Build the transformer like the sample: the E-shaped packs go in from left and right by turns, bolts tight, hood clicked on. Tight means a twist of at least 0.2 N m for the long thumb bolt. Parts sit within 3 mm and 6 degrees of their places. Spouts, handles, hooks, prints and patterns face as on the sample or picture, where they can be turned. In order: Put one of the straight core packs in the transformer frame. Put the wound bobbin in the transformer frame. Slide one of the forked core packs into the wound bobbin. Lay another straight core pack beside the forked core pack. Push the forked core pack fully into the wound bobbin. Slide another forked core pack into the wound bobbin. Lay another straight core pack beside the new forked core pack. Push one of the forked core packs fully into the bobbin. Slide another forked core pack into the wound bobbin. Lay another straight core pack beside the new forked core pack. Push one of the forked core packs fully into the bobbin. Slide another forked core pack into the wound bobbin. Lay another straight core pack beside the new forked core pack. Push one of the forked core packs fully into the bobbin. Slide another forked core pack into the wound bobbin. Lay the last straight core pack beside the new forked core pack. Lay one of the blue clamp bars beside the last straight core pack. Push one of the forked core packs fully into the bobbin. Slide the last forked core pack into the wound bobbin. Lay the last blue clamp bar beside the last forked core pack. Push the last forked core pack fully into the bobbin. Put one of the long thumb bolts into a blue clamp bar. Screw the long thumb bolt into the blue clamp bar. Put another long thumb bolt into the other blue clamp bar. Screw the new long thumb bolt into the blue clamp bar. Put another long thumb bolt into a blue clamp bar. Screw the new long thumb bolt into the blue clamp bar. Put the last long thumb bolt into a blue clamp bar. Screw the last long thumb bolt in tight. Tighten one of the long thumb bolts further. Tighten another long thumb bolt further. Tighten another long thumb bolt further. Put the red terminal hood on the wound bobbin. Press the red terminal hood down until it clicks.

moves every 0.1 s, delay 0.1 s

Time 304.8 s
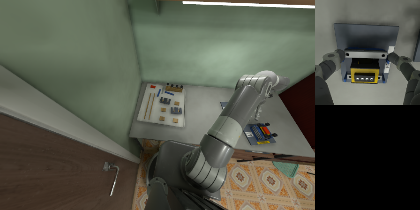C558 R685690367500600500496500400085t500445676i530624658m500553678r470625657e601587327

R502498500499500500500t500503501m500495500
R506495501t500501501m500495500
R512499501499501500500t500502500i500501499m500499500
R516505501499501500500t500515498i500499501m500479497r500503498
R510514501499501500500t500501500i500502498m500498500r500505495
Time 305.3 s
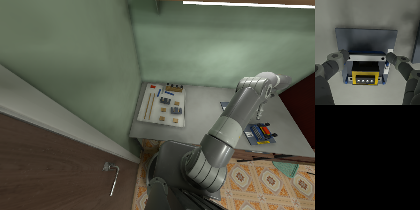C558 R688690367500600499495499400074t500451676i530623659m500548678r470619662e603590327

R500517501t500510499i500499500m500485498r500503497
R495511500t500495501i500502498m500508501r500503497
R494504500i500504496
R494501500500500500500i500503497
R494500501t500496500i500505496r500501499
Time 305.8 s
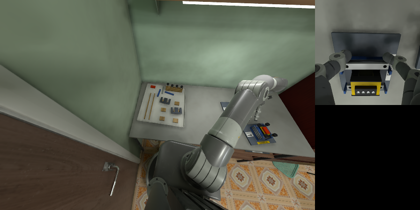C558 R688696368500600498495498400066t500454676i530621660m500543678r470624658e605594327

R494499500
R495499500
hold
R499500500
hold
hold
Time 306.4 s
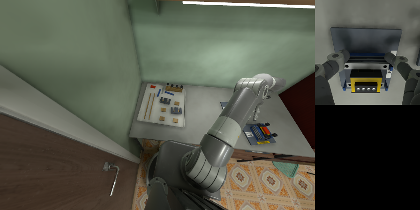C558 R686695368500600498495498400071t500451676i530623658m500546678r470624657e603592328

R503493500t500508500m500492500
R507485500t500512500m500488500
R505473499500499500500t500512500i500501499m500488500
R499465500500498500500t500512500m500488500
R490468502500493500500t500512500m500488500
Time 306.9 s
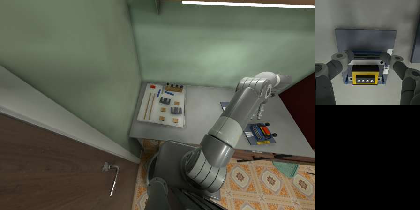C558 R687687368500600498496498400050t500461676i530623659m500535678r470624657e603590327

R481478502500487500500t500512500i500502498m500488500
R469489504500478501500t500512500m500490500
R458496506500468500500t500513496i500501499m500481493r500497503
R449500507499462500500t500502500i500503498m500498500r500501500
R444500508499459500500t500505499i500502498m500493498r500499501
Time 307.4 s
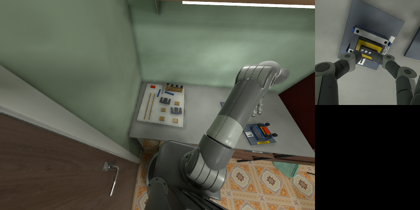C558 R671679370501600499537499407013t500478674i530622660m500515675r470624658e593574326

R442500508500457500500t500514495i500499501m500481492r500495504
R442499507500457501500t500501500i500501499m500498500r500499500
R442499507499457501500t500497502i500501499m500509504r500505496
R443500508499458501500r500507494
R443500508499458501500i500503497
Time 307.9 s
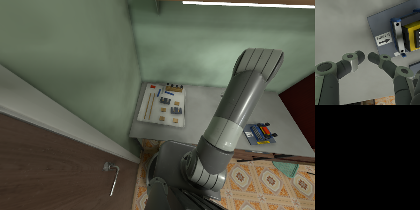C558 R639679374502600500594498465010t500481675i530622660m500514676r470620661e577556321

R443500507500457501500i500504496r500504496
R443500507500457501500
R443499507499458501500
R443499508499458501500r500504496
R443500508500458501500r500503497
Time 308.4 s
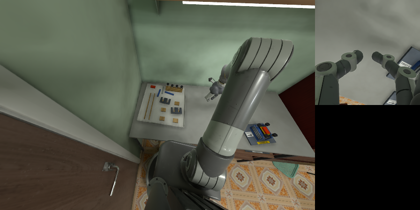C558 R607678379501600500588499547017t500479676i530622660m500519678r470621660e567546315

R443500508500458501500i500505496
R443500508500457500500
R443501507499457500500i500503497r500503497
R443500508499458501500
R444500508500458501500
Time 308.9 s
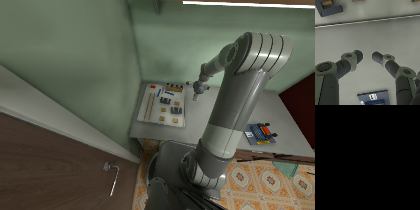C558 R575679383501600500524499597017t500479676i530625656m500519678r470620661e560542312

R443500508500457501500r500503497
R443499508500458500500
R443500508500458500500r500503497e493505507
R442500507499458500500r500506494
R444500507499458501500
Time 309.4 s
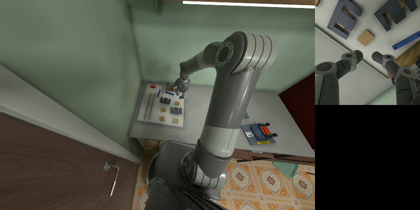C558 R543678388501600500444500583017t500479676i530625656m500519678r470618663e554543315

R448500508500461501500
R455502506500466500500
R467509504500475500500
R478517503500484501500
R489520502500492501500i500499501
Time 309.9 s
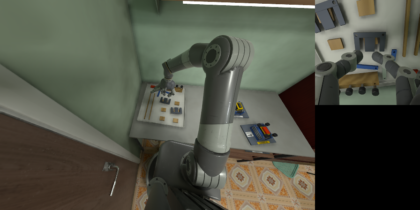C558 R518681391501600500406501533017t500479676i530625656m500519678r470619662e549548321

R497518500
R500510500501500500500
hold
hold
hold
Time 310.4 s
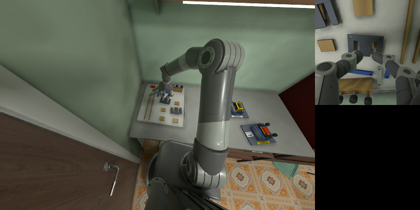C558 R516687391500600500404500529017t500479676i530624657m500519678r470619662e548552325

hold
R501506500
R501514500
R501521500
R501525500
R500521500
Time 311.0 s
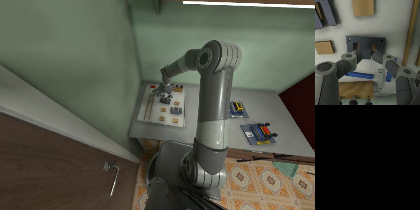C558 R517693391500600500404500529017t500479676i530624657m500519678r470619662e547555328

R500514499
R500506499
R500502498
hold
R500501499
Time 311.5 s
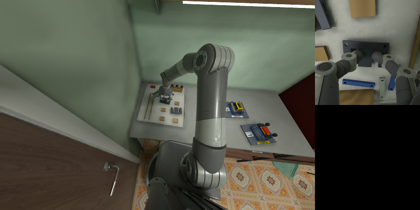C558 R517700391500600500404500529017t500479676i530624657m500519678r470619662e547558331

hold
hold
R500498499t500499500
R499496499
R499499499500501501500
R500503499
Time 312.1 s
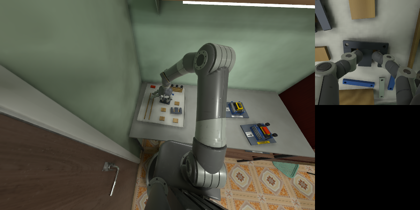C558 R516699391500600500404500529018t500478676i530624657m500519678r470619662e547558330

hold
R500501500
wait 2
Rt500504500m500495500
hold
Rt500505500m500494500
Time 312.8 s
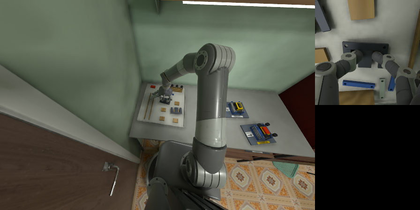C558 R516700390500600500405500530017t500478676i530624657m500519678r470619662e547558331

Rt500505500m500494500
Rt500504500m500494500
Rt500499500m500494500
Rt500502499m500497499
Rt500506498i500498502m500492496r500504496
Rt500511496i500493506m500486493r500501500
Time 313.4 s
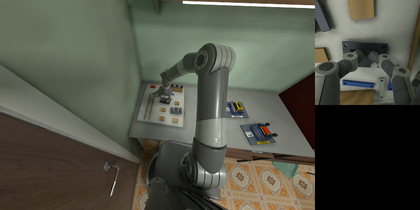C558 R516699391499600500405499530008t500480677i530624657m500512679r470619662e547558331

Rt500513495m500483492r500496503
Ri500492506r500494505
Ri500492506r500492506
Ri500492506r500492505
Ri500492505r500493504
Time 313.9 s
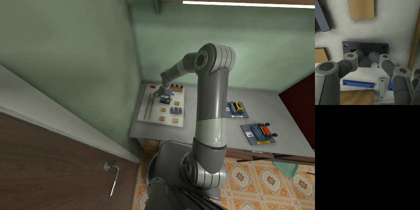C558 R516700391500600500405500530008t500481676i530615665m500513679r470613666e547558331

Ri500492505r500494504
Ri500492505r500492505
Ri500492505
R501499500i500493504r500497502
R501496500
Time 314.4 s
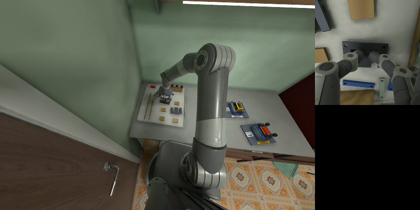C558 R516700391500600500405500530008t500481676i530603673m500513679r470602674e547558331

R500496500
hold
Ri500498500r500501499
hold
R500498500i500498501
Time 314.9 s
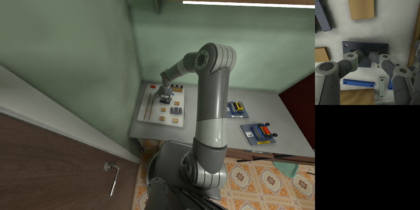C558 R516699390500600500405500530008t500481676i530597675m500513679r470602674e547557330

R500496500i500497501r500498501
R501492500
R502486499
R503479499500501500500
R506477499500502499500
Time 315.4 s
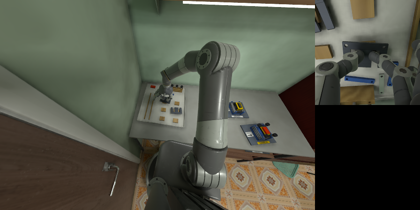C558 R517694390499600500405499530008t500481676i530594676m500513679r470601674e548555328

R511478499500503499500
R517483498500504500500
R522487497500506500500
R528493495499508500500
R534497495499510500500
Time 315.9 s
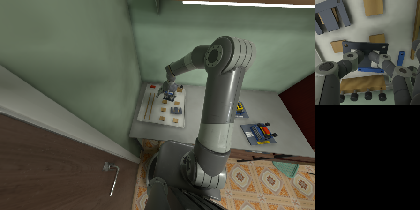C558 R526685389500600500408500538008t500481676i530594676m500513679r470601674e551549322

R542498494500511500500
R549499492500513500500
R555499492500515500500
R560499491500516500500
R563499491500517500500
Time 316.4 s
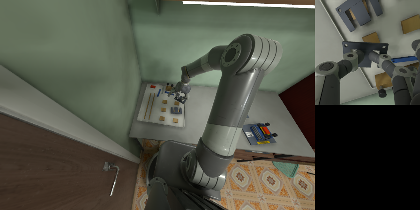C558 R552684385500600500420500560008t500481676i530594676m500513679r470601674e561545316

R564500490500517499500
R564500491500517499500
R563499491500518500500
R564499490500518500500
R564499491500517499500
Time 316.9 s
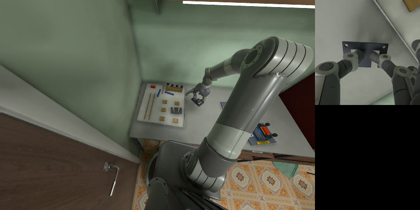C558 R588684380500600500445500583008t500481676i530594676m500513679r470601674e573545311

R563499491500517499500
R564499491500517499500
R563499491500517500500
R559499491500516500500
R553500492500515499500
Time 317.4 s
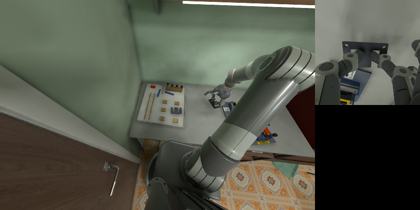C558 R623684375500600500475500597008t500481676i530594676m500513679r470601674e586550309

R547499493500513499500
R541499494500511499500
R535499494500509499500
R527499496500507499500
R520499497500506500500
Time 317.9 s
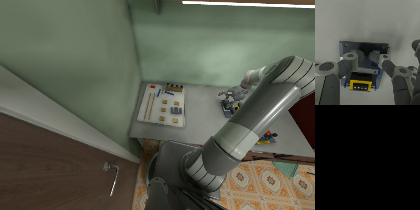C558 R647684371500600500497501600008t500481676i530594676m500513679r470601674e596556309

R513499498501504500500
R508500499501502499500
R504500499500501499500
R501499500
hold
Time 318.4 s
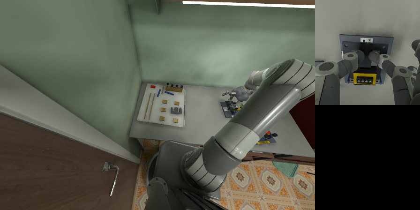C558 R653684370501600500503500600008t500481676i530594676m500513679r470601674e599559309

hold
R499505501500502500500
R498512502500505501500
R500513501500504500500
R504508500500502500500
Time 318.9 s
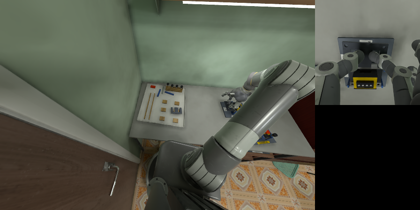C558 R652688370500600500507500600008t500481676i530594676m500513679r470601674e599560310

R505504500500501500500
R505501501
R503499501
R501498501
R500499502
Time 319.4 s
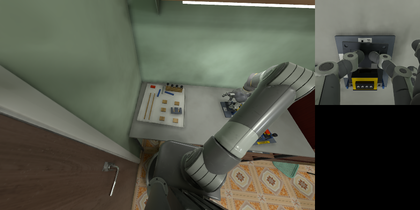C558 R654689371500600500509500600008t500481676i530594676m500513679r470601674e601563311

hold
R501500500500498500500
R503499500500496500500
R504499499500496500500
R505500499500497500500
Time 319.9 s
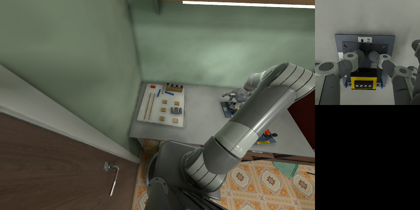C558 R655690371500600500505500600008t500481676i530594676m500512679r470601674e601564311

R506500500
R506500500
R506499500
R505499500
hold
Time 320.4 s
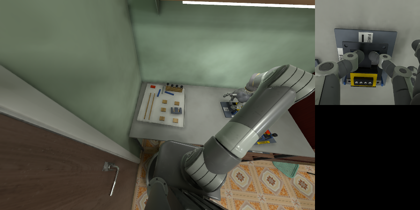C558 R658690371500600500503500600008t500481676i530594676m500512679r470601674e603565311

hold
R500499500
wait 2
R503499500
R506500500
R507500499
R507500499
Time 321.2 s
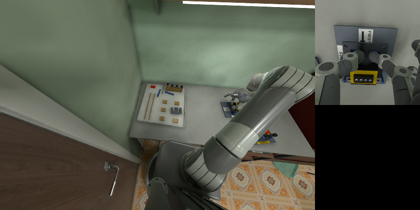C558 R661690371500600500503500600008t500481676i530594676m500513679r470601674e604566311

R506500499
R505500499
hold
hold
R500499500
